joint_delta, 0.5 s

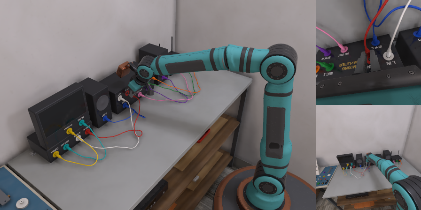R joints -10 4 104 -10 43 20, 786 97 103, 50 -4 -87, 7 100 -1, 11. Camera -19 1035 955, 45 -66 -60, -83 -56 -2

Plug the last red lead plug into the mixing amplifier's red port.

R504515483503501495489
